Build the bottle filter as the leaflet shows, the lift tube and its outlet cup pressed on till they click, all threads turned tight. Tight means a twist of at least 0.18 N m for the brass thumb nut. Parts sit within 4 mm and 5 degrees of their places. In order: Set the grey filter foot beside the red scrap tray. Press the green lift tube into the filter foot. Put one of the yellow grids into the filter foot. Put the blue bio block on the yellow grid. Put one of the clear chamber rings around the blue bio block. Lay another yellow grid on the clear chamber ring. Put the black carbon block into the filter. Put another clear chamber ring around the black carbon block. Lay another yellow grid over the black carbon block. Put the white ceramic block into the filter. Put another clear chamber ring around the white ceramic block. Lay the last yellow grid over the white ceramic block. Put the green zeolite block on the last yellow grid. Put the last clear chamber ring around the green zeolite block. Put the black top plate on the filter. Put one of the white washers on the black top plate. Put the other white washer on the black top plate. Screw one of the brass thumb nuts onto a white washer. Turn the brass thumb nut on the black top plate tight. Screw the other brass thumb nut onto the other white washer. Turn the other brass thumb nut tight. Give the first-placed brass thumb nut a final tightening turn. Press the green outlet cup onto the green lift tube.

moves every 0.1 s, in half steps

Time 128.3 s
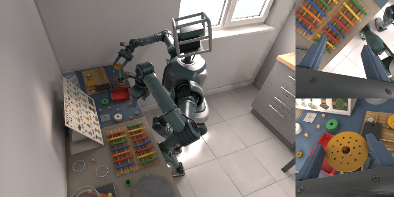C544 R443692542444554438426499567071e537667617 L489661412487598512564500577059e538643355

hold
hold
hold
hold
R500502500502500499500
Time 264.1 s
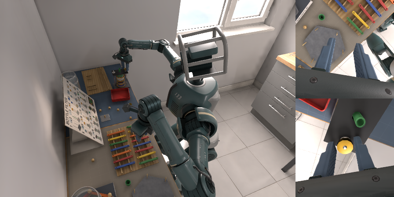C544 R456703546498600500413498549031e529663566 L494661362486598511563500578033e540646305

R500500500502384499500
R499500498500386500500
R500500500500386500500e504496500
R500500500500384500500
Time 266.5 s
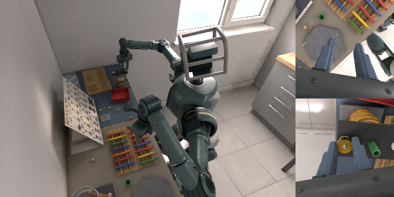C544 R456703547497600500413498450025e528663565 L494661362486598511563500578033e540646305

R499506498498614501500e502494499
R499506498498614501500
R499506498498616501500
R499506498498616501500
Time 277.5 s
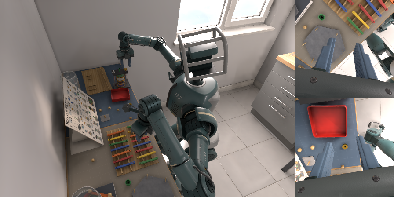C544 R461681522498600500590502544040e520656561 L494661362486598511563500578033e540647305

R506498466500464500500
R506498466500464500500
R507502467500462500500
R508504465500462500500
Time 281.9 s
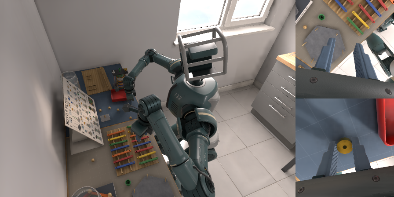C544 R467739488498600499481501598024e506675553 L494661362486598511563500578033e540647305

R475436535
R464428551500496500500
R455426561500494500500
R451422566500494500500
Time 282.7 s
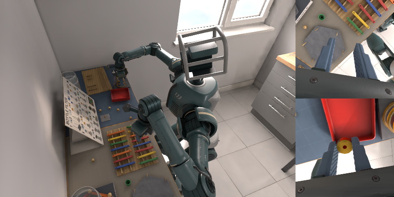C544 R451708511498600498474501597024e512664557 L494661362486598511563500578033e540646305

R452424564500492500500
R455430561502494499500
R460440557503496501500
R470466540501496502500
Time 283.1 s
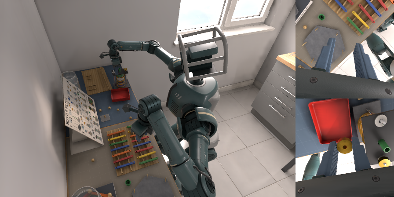C544 R441693524498600499469501595024e509659555 L494661362486598511563500578033e540646305

R482490524
R492502512
hold
R500502500
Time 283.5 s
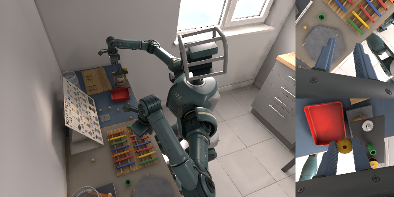C544 R439692528497600499468501595024e508659554 L494661362486598511563500578033e540646305

hold
hold
hold
R495504510
R489508521
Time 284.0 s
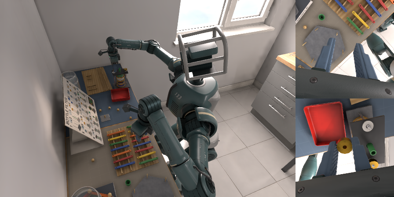C544 R439692528497600499468500595024e508659554 L494661362486598511563500578033e540646305

R482516537
R476520548
R479518545502500499500
R485514532
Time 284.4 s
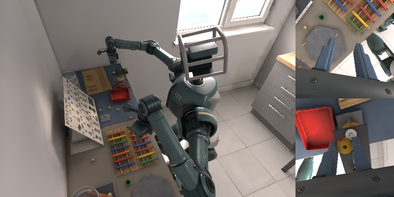C544 R435696537498600499468501595024e507660553 L494661362486598511563500578033e540646305

R492512514
R497514503500500500500
R500516500
R500516500
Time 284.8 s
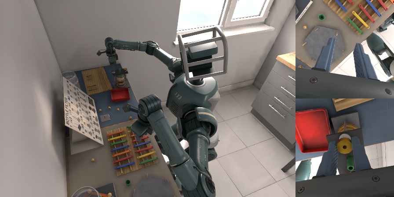C544 R434699539498600499468500595024e507661553 L494661362486598511563500578033e540646305

R500518500
R500518500
R500512500
hold
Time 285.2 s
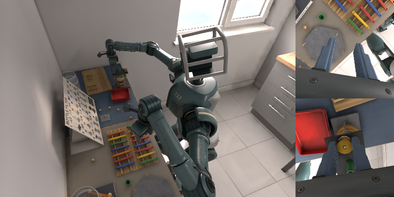C544 R434702539498600499469500595024e507662554 L494661362486598511563500578033e540646305

hold
R499502498500540500500
R499502498500582500500e500494500
R499502498499602498500
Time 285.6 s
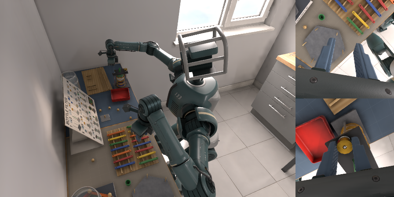C544 R434702539498600499504501600024e507662554 L494661362486598511563500578033e540646305

R499502498499604498500
R499502498499604498500
R499502498500604500500
R499502498500604500500
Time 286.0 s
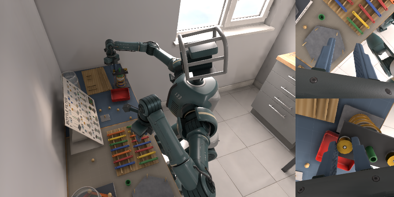C544 R434702539498600499571502570024e507662554 L494661362486598511563500578033e540646305

R499502498498604501500
R499502498497602499500
R499502498499602498500
R499502498500604500500
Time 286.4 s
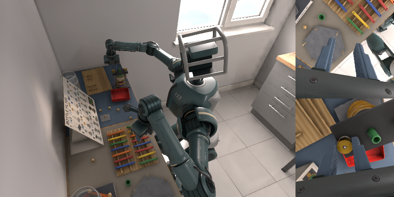C544 R434702539498600499600502504024e507662554 L494661362486598511563500578033e540646305

R499502498500602500500e500494500
R499502498499604498500
R499502498499602498500
R499502498500602500500
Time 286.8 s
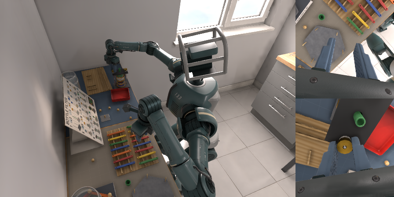C544 R434702539498600500577501436024e507661554 L494661362486598511563500578033e540647305

R499502498498598501500
R497502499497562499500
R497502499499524498500
R499502498500504500500
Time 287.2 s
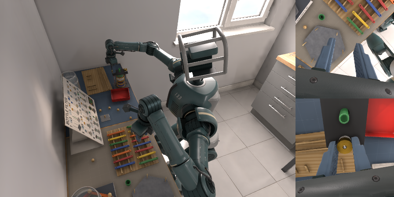C544 R434702539498600499548500412024e507662553 L494661362486598511563500578033e540647305

hold
hold
R499502498500498500510
R499502498500498500507
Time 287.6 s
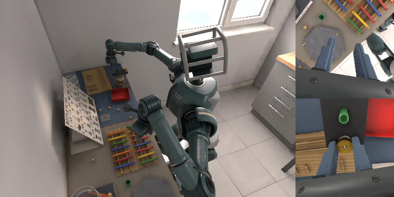C544 R434702539498600499548500412029e507662554 L494661362486598511563500578033e540647305

hold
hold
R501500502500494500500
R501500502500454500500
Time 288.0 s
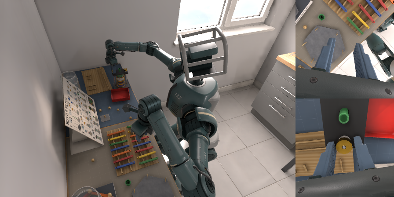C544 R434702539498600499552500415031e507662554 L494661362486598511563500578033e540647305

R501498502500412500500
R500498500500390500500
R500498500500386500500
R500498500500384500500
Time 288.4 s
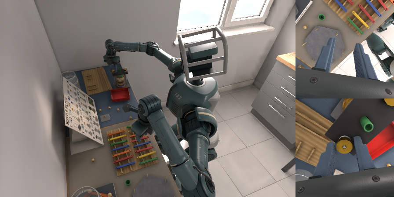C544 R434702539498600499597501476031e507662553 L494661362486598511563500578033e540647305

R500498500501384502500e498492501
R500498500501384502500
R500498500500384500500
R500502500500386500500
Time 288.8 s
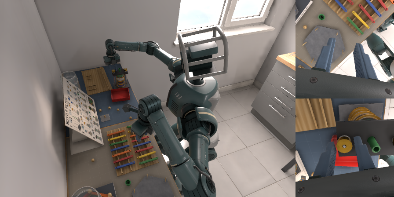C544 R434702539498600499583502556031e507661554 L494661362486598511563500578033e540646305

R498500501500382500500
R500500500501384502500
R500500500501384502500
R500500500500386500500
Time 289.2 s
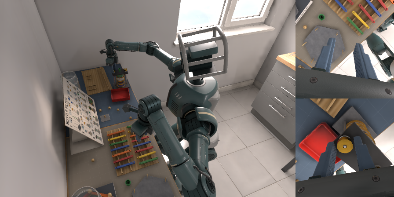C544 R434702539498600499514501599031e507662554 L494661362486598511563500578033e540646305

R500498500500384500500
R500500500500384500500
R500500500500384500500
R500500500500386500500e497494499
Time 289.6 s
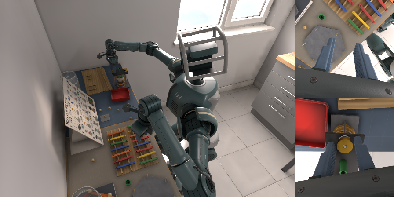C544 R433702539498600499437500577031e507662553 L494661362486598511563500578033e540646305

R500500500500384500500
R500500500501384502500
R500500500499384503500
R500500500500386500500
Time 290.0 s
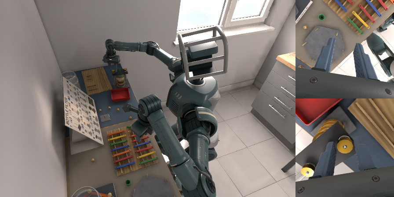C544 R434702539498600499400498505031e507662554 L494661362486598511563500578033e540646305

R500500500500384500500
R500500500500384500500
R501500502500384500500
R500500500500384500500
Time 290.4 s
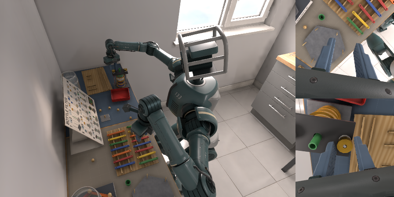C544 R434702539498600499429498430031e507662554 L494661362486598511563500578033e540646305

R500500500500384500500
R500500500501384502500e503496501
R500500500501392502500
R500500500500432500500
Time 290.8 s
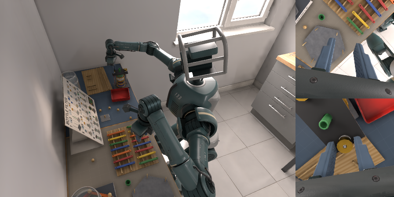C544 R434702539498600499499499400031e507662554 L494661362486598511563500578033e540647305

R500500500500472500500
hold
R500500500500500500469
hold
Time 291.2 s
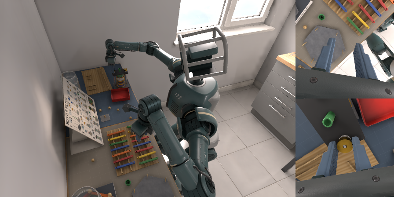C544 R434702539498600499504499400025e507662554 L494661362486598511563500578033e540646305

hold
hold
R500500500500508500500
R500502500500546500500
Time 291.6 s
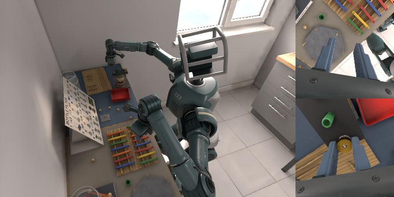C544 R434702539498600499498499400024e507662554 L494661362486598511563500578033e540647305

R500502500500588500500
R500504500499610498500
R500504500499616498500
R500504500499614498500e497496499
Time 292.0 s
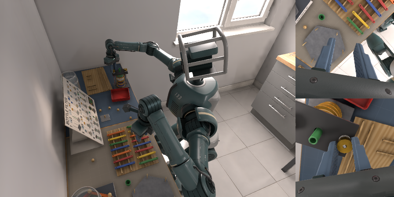C544 R434702539498600499429498430024e507662553 L494661362486598511563500578033e540646305

R500506500500616500500
R500506500500616500500
R500506500499618498500
R500506500499616498500
